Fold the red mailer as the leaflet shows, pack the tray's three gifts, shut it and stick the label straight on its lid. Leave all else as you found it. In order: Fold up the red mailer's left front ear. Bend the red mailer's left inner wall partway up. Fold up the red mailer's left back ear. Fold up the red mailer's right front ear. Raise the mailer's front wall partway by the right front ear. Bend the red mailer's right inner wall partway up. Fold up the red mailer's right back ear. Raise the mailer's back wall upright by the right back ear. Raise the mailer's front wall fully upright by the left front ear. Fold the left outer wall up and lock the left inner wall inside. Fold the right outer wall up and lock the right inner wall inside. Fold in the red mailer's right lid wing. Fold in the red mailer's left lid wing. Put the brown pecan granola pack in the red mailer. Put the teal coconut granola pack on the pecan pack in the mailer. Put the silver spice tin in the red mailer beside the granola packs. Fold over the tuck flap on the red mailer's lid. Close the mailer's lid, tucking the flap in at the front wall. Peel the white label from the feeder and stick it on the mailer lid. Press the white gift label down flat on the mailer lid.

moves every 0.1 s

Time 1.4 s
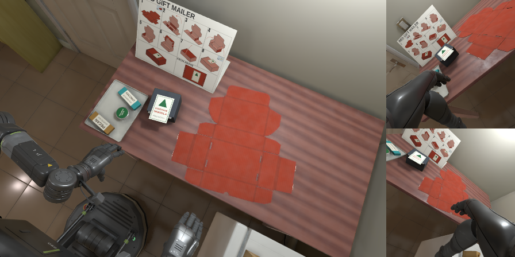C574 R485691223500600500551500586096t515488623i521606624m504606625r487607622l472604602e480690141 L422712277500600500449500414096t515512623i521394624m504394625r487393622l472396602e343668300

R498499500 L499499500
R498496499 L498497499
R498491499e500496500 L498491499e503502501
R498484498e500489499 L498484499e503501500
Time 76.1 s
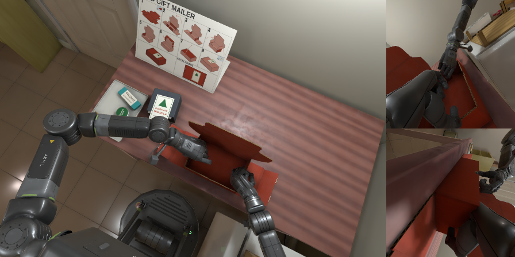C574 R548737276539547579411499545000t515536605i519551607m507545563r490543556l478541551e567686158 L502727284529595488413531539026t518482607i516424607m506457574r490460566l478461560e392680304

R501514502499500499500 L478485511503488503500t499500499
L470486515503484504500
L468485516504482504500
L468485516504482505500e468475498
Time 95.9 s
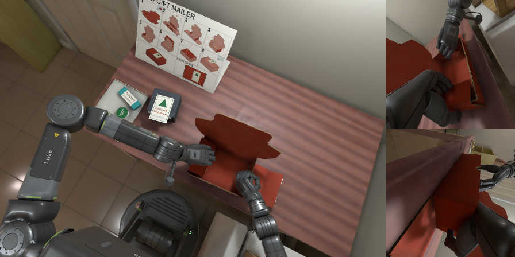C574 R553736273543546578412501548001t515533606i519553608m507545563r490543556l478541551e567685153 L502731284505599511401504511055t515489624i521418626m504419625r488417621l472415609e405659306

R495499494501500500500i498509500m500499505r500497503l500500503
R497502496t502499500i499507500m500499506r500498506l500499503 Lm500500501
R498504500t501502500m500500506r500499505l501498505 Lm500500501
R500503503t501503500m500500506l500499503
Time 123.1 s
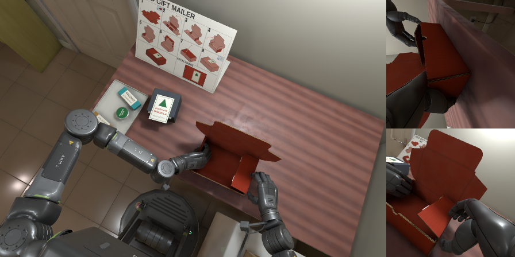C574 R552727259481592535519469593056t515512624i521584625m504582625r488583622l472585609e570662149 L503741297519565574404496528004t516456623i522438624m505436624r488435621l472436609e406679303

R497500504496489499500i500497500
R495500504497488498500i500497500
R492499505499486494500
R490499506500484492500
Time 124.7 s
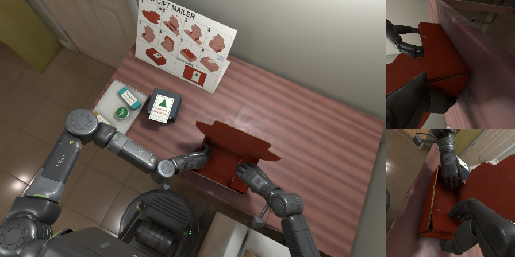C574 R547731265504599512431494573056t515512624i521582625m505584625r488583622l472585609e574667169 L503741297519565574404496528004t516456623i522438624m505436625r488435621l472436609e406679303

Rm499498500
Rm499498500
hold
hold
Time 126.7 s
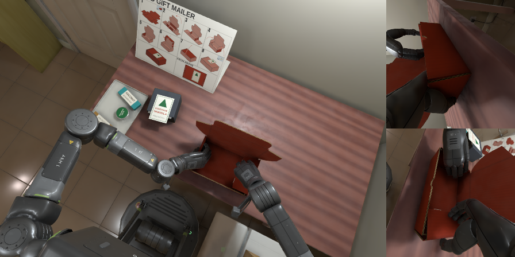C574 R548728266535594498443523579050t515514624i521579625m504579625r488577622l472579609e574664179 L503741297519565574404496528004t516456623i522438624m505436625r488435621l472436609e406679303

R507510502503485510500i500496500m500496500r500496500l500496500
R504510505504485511500i500497500r500495500l500495500
R503508505505487510500t500499500i500503500m500504501r500506500l500506500
R502506504503492506500r500509500l500510500e499509496
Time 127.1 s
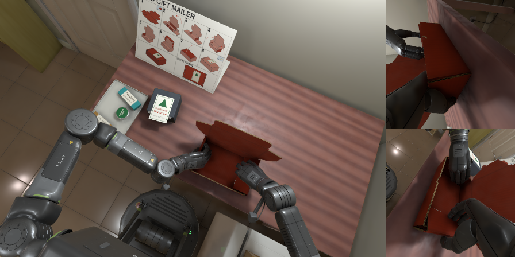C574 R549732267521597510426509567047t515516624i521578625m504579625r488577622l472580610e574665175 L503741297519565574404496528004t516456623i522438624m505436625r488435621l472436609e406679303

Rt499500500i500497500m500497501r500495500l500495499e498514498
Rt500495500i500503500m500503500r500503500l500503499e498515497
Re497517498
Rt500496500m500505500e497517497
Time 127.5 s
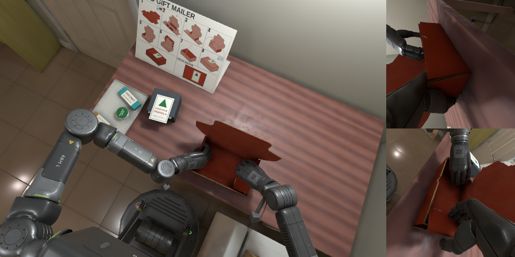C574 R549732268520597511425508566054t515512625i521581625m504582625r488581622l472584609e573671174 L503741297519565574404496528004t516456623i522438624m505436625r488435621l472436609e406679303

Re496518498
Ri500501500e496517498
Ri500501500e495518498
Re495518499
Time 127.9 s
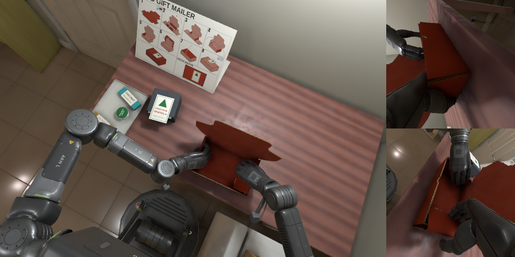C574 R549732268520597510426508566057t515511624i521582625m504584625r488582622l472585609e572679173 L503741297519565574404496528004t516456623i522438624m505436625r488435621l472436609e406678303

R501502502501497501500t500505500r500495500l501493500e495516499
R503504505504492504500i500500501e496512500
R505507507506488503500t500505500i500500501r500495500l500493500
R506509506508488497500t500504500i499500500r500495500l500494500
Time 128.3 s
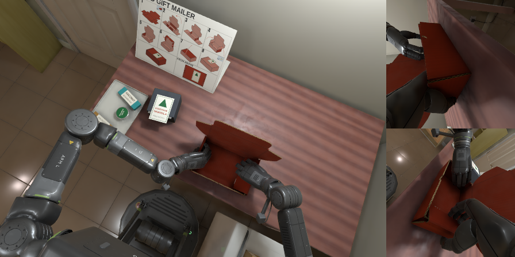C574 R550734269515597517419502559052t515516625i521582626m504584625r488577622l473578609e570684173 L503741297519565574404496528004t516456623i522438624m505436625r488435621l472436609e406679303

R505510504509490491500t500504500i500500499r500495500l500494500
R505509503511492489500t500504500i500501500r500495500l500494500
R505508503512495489500t500504500r500495500l500494500
R505507503513497489500t500504500r500499500l500495500
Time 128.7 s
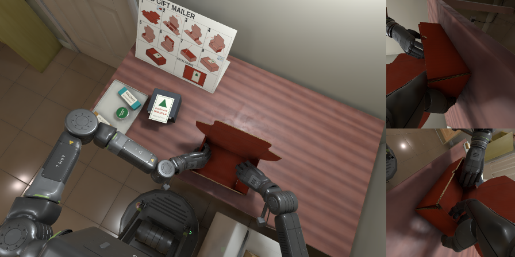C574 R553737271527589536413506549048t515521625i521584626m504584625r488572622l472569609e569685169 L503741297519565574404496528004t516456623i522438624m505436625r488435621l472436609e406679303

R505506502514499491500t500504500l500495500
R505505501515500494500t500504500i500501500l500496500
R505504501514500496500t500504500l500495500
R505502500514499498500t500504500i500501500l500496500
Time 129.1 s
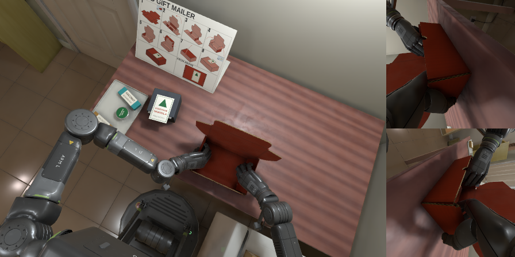C574 R555739271533579552413505549045t515525625i521586626m504584625r488573622l472564609e569684162 L503741297519565574404496528004t516456623i522438624m505436625r488435621l472436609e406679303

R506500500513498499500t500504500l500496500
R506499501511499500500t500504500i499501500r500498499l500499500
R506499501508501500500t499504500r500498499l501500500
R506499501505502499500t499504500i499500500r500499499
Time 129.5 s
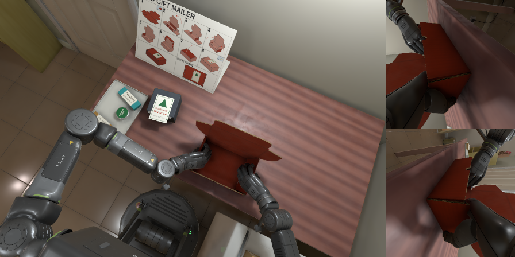C574 R556739271533569564412498547041t515531625i521589625m504584626r488576622l472565610e568683157 L503741297519565574404496528004t516456623i522438624m505436625r488435621l472436609e406679303

R505500501503503499500t500503500i499500500r500499500
R504500501502505498500t500504500i499500500r500499500l500498500
R503502501501506497500t500504500i500499500r500499500l500498500
R502504502502506497500t500504500i501500500
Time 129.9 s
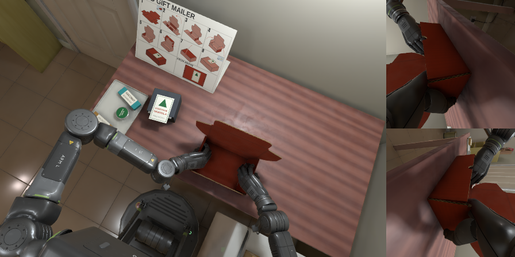C574 R557739271538567564414500551038t515535625i521590625m504585626r488577622l473567610e568683157 L503741297519565574404496528004t516456623i522438624m505436625r488435621l472436609e406679303

R502505502502506497500t500504500r500499500e499503499
Rt500504500l499497499
Rt500504500
Rt500504500
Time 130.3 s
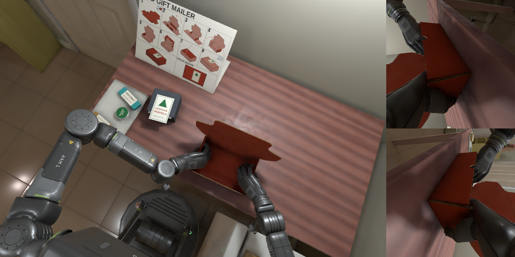C574 R557739271542565563416501554032t515540625i522590625m504585626r488577622l473567609e568683157 L503741297519565574404496528004t516456623i522438624m505436625r488435621l472436609e406679303

Rt500503499i499497500m500498500r500503500l500513500
Rt501515493i499489500m500494499l500515500
Rt504529485i499481499m500489498
Rt506536476i499476497m500486497r500498499
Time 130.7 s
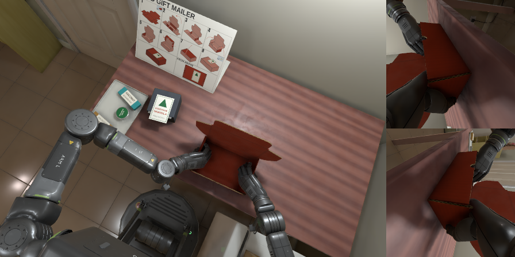C574 R557739271543565563417501555019t515547622i521583626m504580625r488580622l473581610e568683157 L503741297519565574404496528004t516456623i522438624m505436625r488435621l472436609e406679303

Rt506534478r500496499l500499500
Rt506534478i499481497m500488497r500494499
Rr500495499
Rt506533479i499481497r500498500l500499500
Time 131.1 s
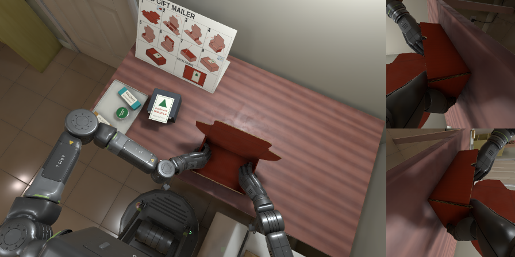C574 R557739271544566561418503557015t515549622i521581625m504579625r488577621l473580610e568684157 L503741297519565574404496528004t516456623i522438624m505436625r488435621l472436609e407679303

R499502502503498501500t505527484i499485498m500491498r500499500
R499500502505499502500t502511495i500494499m500496499r500499500
R499497502507500504500t500499500i500501500m500501500r500501500l500501500
R499496502508500507500i500501500m500501500r500501500l500502500
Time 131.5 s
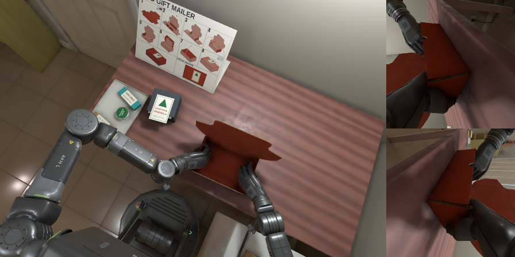C574 R557739272542564564418497557021t516546623i522583625m504581625r488578621l473580610e567684156 L503741297519565574404496528004t516456623i522438624m505436625r488435621l472436609e407679303

R498496502509500510500t499499499i499501500m500501500r500502500l500503500
R499497502508501510500t499500499i499501500m500502500r500502500l500503500e501495497
R500497502507502509500t499496499i499504500m500504500r500505500l500505500e495509493
R499498502506502508500t499480500i500509500m499510500r500509500l500509499
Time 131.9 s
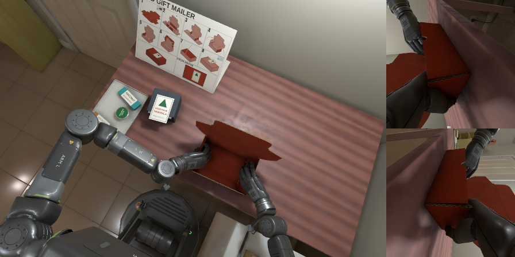C574 R557738272536563569421481558031t515541622i521589625m504586625r488582621l473586610e568682155 L503741297519565574404496528004t516456623i522438624m505436625r488435621l472436609e407679303

R499498503506502509500t499471501i500508500m499510500r500508500l500506499e484530489
R499500503507502511500t500478502i499505500r500504500l500502500
R499503503507502511500m500499500r500499500l500498501e476539489
R498506503505502506500m500495500r500497500l500497501
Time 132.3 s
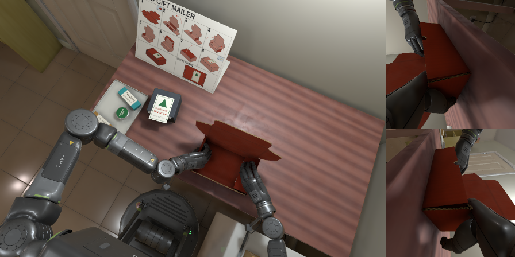C574 R557738272529561573426467558064t515516624i521596625m504594625r488588621l473590609e560695150 L503741297519565574404496528004t516456623i522438624m505436625r488435621l472436609e406678303

R497509505503501501500i500498500m500494500r500496500l499499500
R496511505503501499500m500495500r500496500l499498500
R496514506503501498500i501497500m500495500r500495500l500496500
R496515507503501497500i501497500l499497500
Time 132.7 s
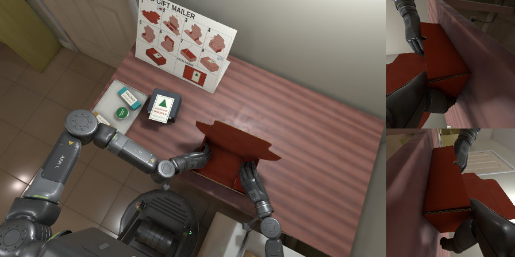C574 R556738273530560574428463559060t515515625i521593625m504587625r488583622l473585610e558698150 L503741297519565574404496527004t516456623i522438624m505436625r488435621l472436609e407678303

R497516507504501496500i500496500m500497500r500496500l500496500
Ri500496500
Ri500496500m500499500l500497500
Ri500496500m500501500r500496500
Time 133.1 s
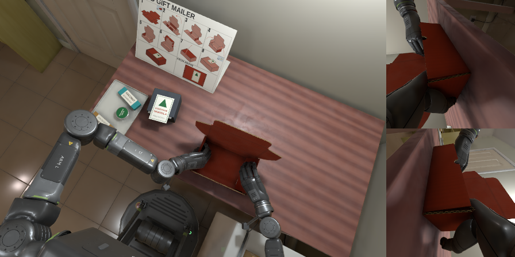C574 R556739273531561573429465560056t515515625i521588625m504586625r488582622l472581609e560697150 L503741297518565574404496527004t516456623i522438624m505436625r488435621l472436609e407679303

Ri500496500m500501500
Ri500495500
Rm500499500r500495500
Ri500496500m500498500
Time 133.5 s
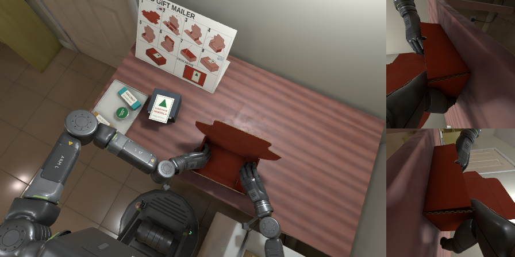C574 R556739273532561573428466560055t515516625i521585625m504586625r488582622l472581609e560696151 L503741297518565574404496527004t516456623i522438624m505436625r488435621l472436609e407679303

Rm500496500
Ri500496500m500496500r499495499
Rm500496500
Rm500496500r500495499
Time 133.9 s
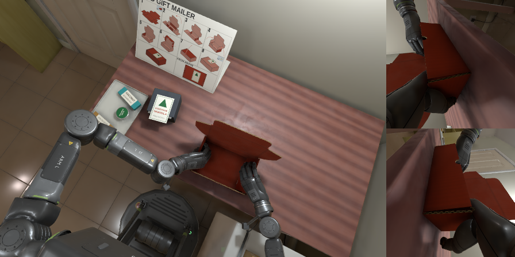C574 R556739273532561572428466560052t515516625i521583625m504583626r487581622l472581609e560695151 L503741297518565574404496527004t516456623i522438624m505436625r488435621l472436609e407679303

hold
Rr500495499
Ri499497500m500496499
R495515507505498497500
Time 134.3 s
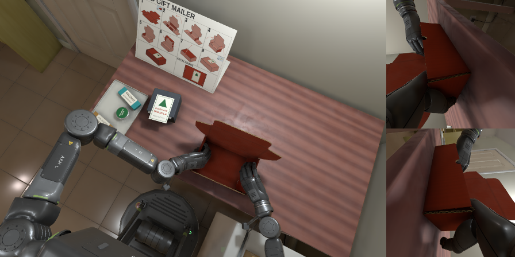C574 R556738273533561572428467561052t515516625i521582625m504582626r488580621l472581609e560695151 L503741297518565574404496527004t516456623i522438624m505436625r488435621l472436609e407679303

R495515507503496492500m500496499
R494515508500493488500
R493517508498491486500m500495499r500495500
R493518508497491486500e508493516
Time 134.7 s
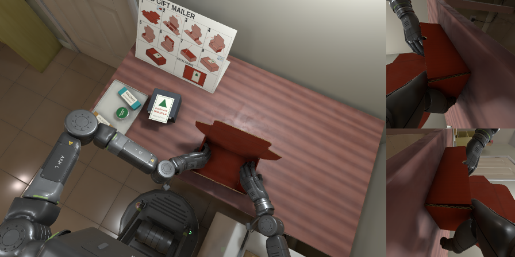C574 R557738273537559571421480558051t515516625i521583625m504581625r487578621l472581609e566687154 L503741297518565574404496527004t516456623i522438624m505436625r488435621l472436609e407679303

R493519507497493489500e506496515
R493519506498494492500r500499500e501504511
R491519506498494494500i501498500e501504511
R502502502501500501500t500498500i501500500m501499500r500502500l500502500e499502498 L503501502500500500500
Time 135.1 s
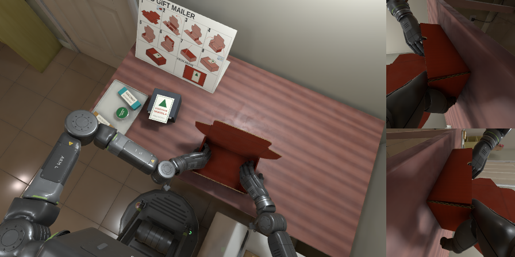C574 R558739273539562568417491555050t515515625i520582625m503580625r487577622l472581609e570677160 L503741296517565574404495526004t516456623i522438624m505436625r488435621l472436609e408679303

R502501501502501502500i501501500m501500500r500503500e496509492
Rm501499500r500501500e495514495
hold
Ri501500500r500501500
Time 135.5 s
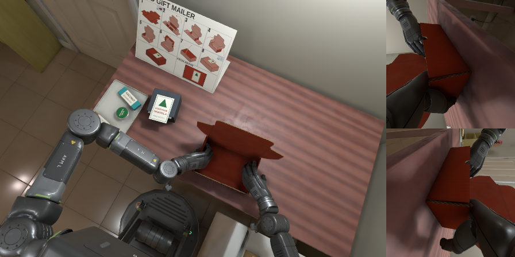C574 R560738273539562568419489557054t515514625i521584625m505583625r487581622l472583609e570677158 L504740296517565574404495527004t516455623i522437624m505436625r488435621l473436609e408678303

hold
hold
Rr500499500
Ri499500500m499497500
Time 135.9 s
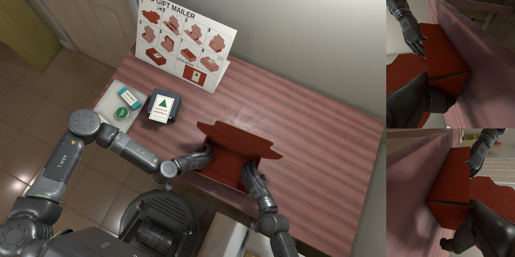C574 R560738273539562569418488557054t515514625i522584625m505582625r487581622l472583609e570678158 L504741296517565574404495527004t516456623i522438624m505436625r488435621l473436609e408678303

hold
hold
Rm500499500
Ri500498500
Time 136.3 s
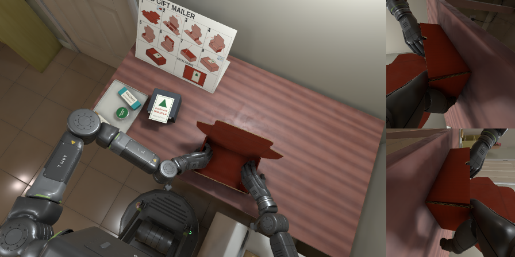C574 R559738273538561569418488556054t515514625i521584625m504581625r487581622l472583609e570678158 L504741297517565574404495526004t516456623i522438624m505436625r488435621l473436609e408678303

Ri500497500
Ri500496500e496510497
Re494515495
Ri500497500e493516494
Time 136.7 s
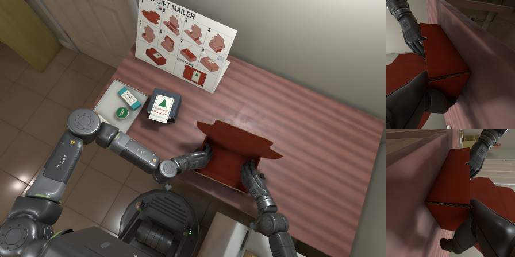C574 R559738274538561569418488556053t515514625i521582625m504581625r487581622l472583609e569681157 L504741297517565574404495526004t516456623i522438624m505436625r488435621l473436609e408678303

Ri500497500m500501500e493516494
Ri500497500e492518494
Ri500496500e490520493
R498503500m500499500e489521493
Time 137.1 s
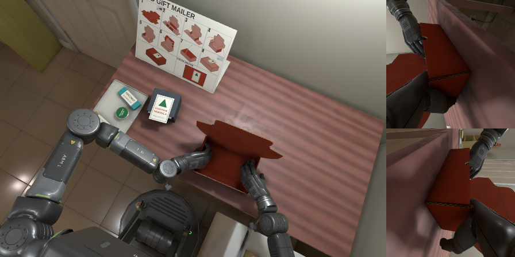C574 R558738274538561569418488556052t515514625i521581626m504582625r487581622l472583609e565688155 L504741297517565574404495527004t516456623i522438624m505436625r488435621l473436609e408678303

Rm500498500e490518495
hold
hold
hold
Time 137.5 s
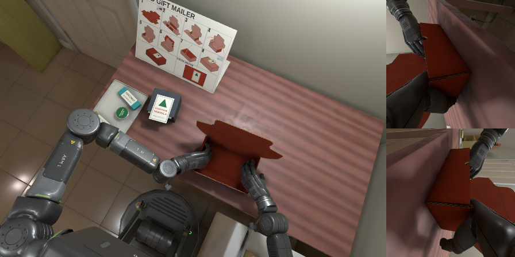C574 R558738274538561569418488556051t515514625i521580626m504580625r487581622l472583609e563692153 L504741297517565574404495527004t516456623i522438624m505436625r488435621l473436609e408678303

R496506502501499501500t500501500i500498500r500497500l500498500 L499504501501499499500
R494508505502498502500t500506499i500496499m500498499r500494500l500494500 L499506502502498499500
R492510507503497503500t501512498i500494499m500496499 L499508503502498499500
R490511507504497503500t501515497i500492499m500496499 L500509503503499499500
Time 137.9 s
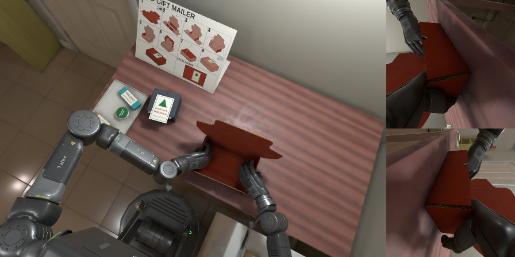C574 R557739275534562571417484553043t515520624i521577625m504578625r487576622l472577609e562695154 L504741297516564575403495525004t516456623i522438624m505436625r488435621l473436609e408679303

R491512508504498501500t500496501i500501501m500500501r500503500l500503500
R492512508503499499500i500504501m500502501
R493512507e495509502
Rt500496500
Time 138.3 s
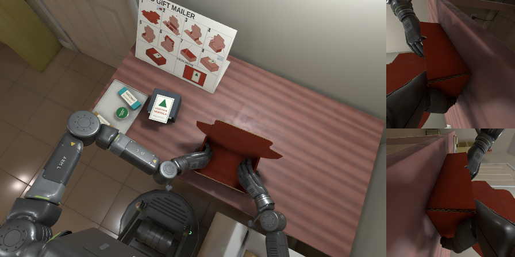C574 R555740276530561573416481550046t515517625i521578626m504578625r487578622l472580610e560698155 L504741297516564575403496525004t516456623i522438624m505436625r488435621l472436609e408679303

R495510506
hold
Rt500499500
hold
hold
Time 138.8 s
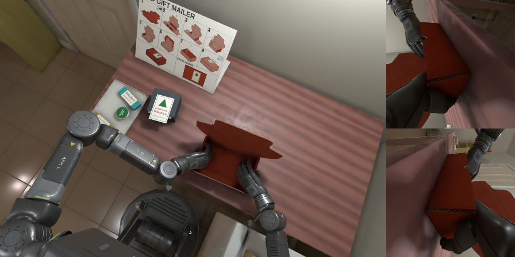C574 R554740276529561573415481550048t515515624i521578626m504578625r487579622l472580610e560698156 L504741297517564575403496525004t516456623i522438624m505437625r488435621l472436609e408679303

R498507504501501496500t500501500i500494500m500495500r500495500l500496500
R500504502499501496500
R501502502499501495500i500494500m500495500r500495500l500496500
R502500501499501494500i500494500m500495500r500495500l500496500 L499509503
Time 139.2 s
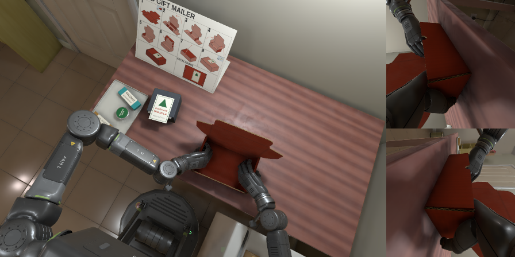C574 R555740276530563572414485549042t515515624i521572626m504573625r487574622l472576609e562696156 L504741297517565575403496525004t516456623i522438624m505437624r488435621l472436609e408679303

R502500500498501493500i500494500m500495500r500495500l500496500
R503500500497501493500i500499500m500495500r500495500l500496500
R503501500497500493500m500495500r500495500l500495500
R503500500497500494500m500495500r500495500l500495500e505491502
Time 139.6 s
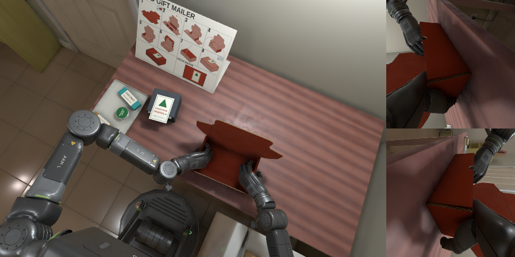C574 R556739275537563569413496550038t515516624i521570626m504567626r487566622l472570610e564692157 L504741297517564575403496525004t516456623i522438624m505436624r488435621l472436609e408679303

R502500500497501495500t500508499i500494499m500498499r500495500l500494500
R502500500497501496500t502526494i500485496m500494497l500495500
R503500500498500496500t504539487i499478493m501490496
R503499500498500497500t503530489i499483494
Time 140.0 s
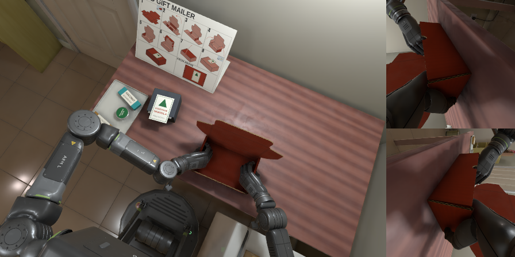C574 R557739274541563566414503550005t517539620i521559623m504560623r488562622l473564610e565690157 L504741297517565575403496525004t516456623i522438624m505436624r488435621l472436609e408679303

R503499500498500498500t502520491i499485494m500494498
Rt502520490m500494497
R502499501500500499500i500485493
R502499500500500499500t503525487i499478491m500487496r500495500l500495500
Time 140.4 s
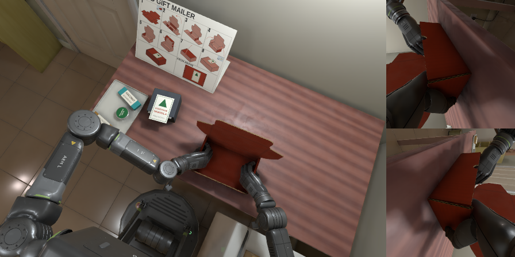C574 R558739274542563565414505551004t517540620i522559624m504561623r487562622l473564610e565690157 L504741297517565575403496525004t516456623i522438624m505436625r488435621l472436609e408679303

Ri499477491m500486496r500492500l500492500
Rt502526487i496477491m501486496r501494498l500492500
Rt502528485m501487495r501493497
Rr501493497l501496499
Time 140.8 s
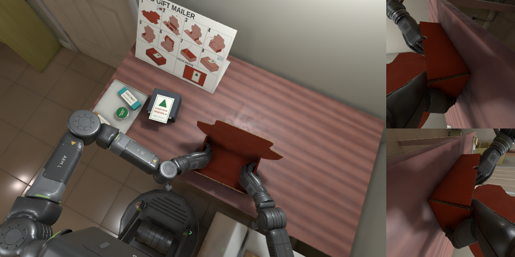C574 R557739274542563565414506550004t517539621i520557625m504558625r488559622l471557610e565690157 L504741297517565574403496526004t516456623i522438624m505436625r488435621l472436609e408679303

Rr500495498l502497499
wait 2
R502504502501500501500
R499509503502499502500t502522490i500484493m500491496r501496499
R499511503502499502500t501508497i500495498m500497499r500499500l500499500
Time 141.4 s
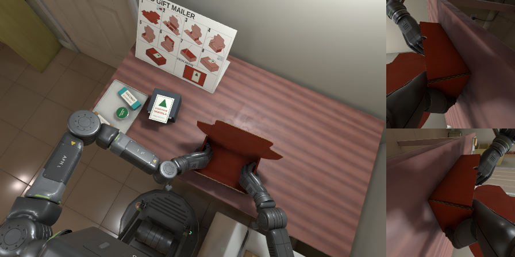C574 R557740274540563567413504549004t516538621i520556624m504557624r487558622l472557610e565690157 L504741297517564575403496526004t516456623i522438624m505436625r488435621l472436609e408679303

R499514503t501500500i500501500m500501500r500501500l500501500
R499515504502500500500t501500499i500503500m501502500r500502500l501502500
R500516504503499499500t501500499i500503500m500503500r500503500l501503500
R500516503t501500499i500504500m500504500r500503500l501503500
